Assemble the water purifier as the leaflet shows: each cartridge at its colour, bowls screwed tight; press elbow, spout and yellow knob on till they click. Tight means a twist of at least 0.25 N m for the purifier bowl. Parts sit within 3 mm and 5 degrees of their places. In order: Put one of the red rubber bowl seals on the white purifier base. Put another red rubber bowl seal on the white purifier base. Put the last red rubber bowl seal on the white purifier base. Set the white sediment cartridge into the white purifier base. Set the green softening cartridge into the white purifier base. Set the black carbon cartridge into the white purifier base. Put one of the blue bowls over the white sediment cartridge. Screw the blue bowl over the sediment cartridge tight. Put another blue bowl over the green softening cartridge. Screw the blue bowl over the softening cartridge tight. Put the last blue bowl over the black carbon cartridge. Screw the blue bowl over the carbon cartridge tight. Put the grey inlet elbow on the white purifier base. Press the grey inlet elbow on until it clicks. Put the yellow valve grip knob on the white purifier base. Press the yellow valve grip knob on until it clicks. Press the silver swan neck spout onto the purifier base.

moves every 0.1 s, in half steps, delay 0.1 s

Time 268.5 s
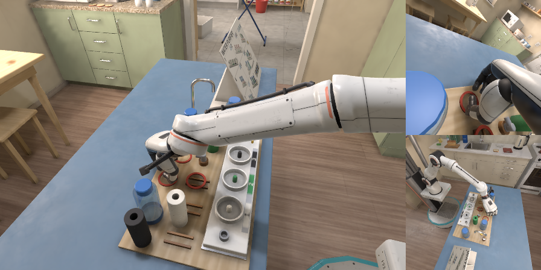C541 R468649371499600503440497580005t524548654i525586657m509562606r486557594l469555584e582544312

hold
Rt500505500i500496500
hold
Ri500496500
Rt500503500i500496500
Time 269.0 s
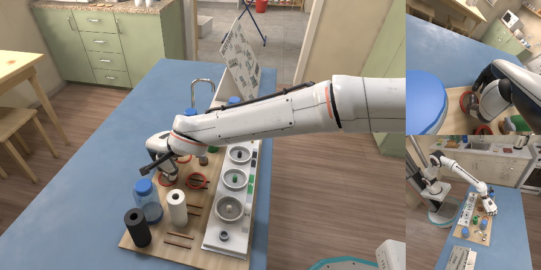C541 R468649371498600503440497580000t524553654i526582657m509562606r486557594l469555584e582544312

Ri501496500
Rt500503500i501496500
Rt500503500i500496500
R501500498t500504500i500496500
Rt500504500
